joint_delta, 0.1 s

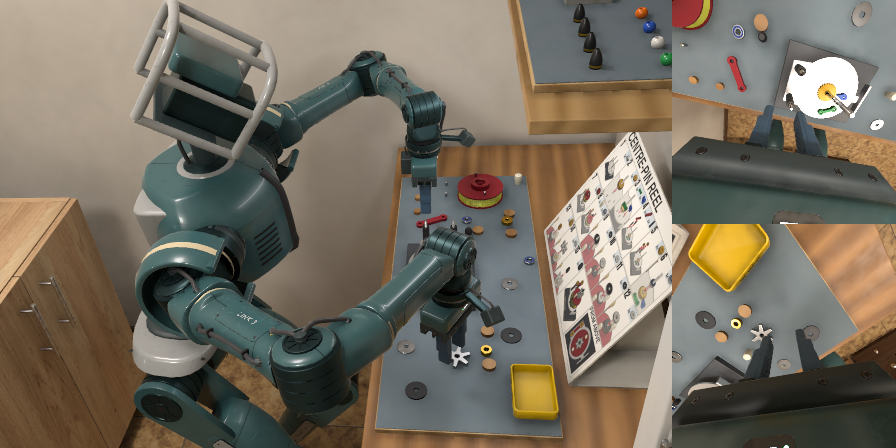R joints 108 43 -105 106 -78 84 -89, 445 -177 104, 0 0 -100, -51 -86 0, 33. L joints 98 48 -83 116 101 -98 70, 393 176 145, 0 -1 -100, 3 -100 1, 30. Torso joints 291. Base. Camera 452 -965 976, -17 78 -60, 99 13 -11

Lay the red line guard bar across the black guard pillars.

L478563488509474511551501 B500500500
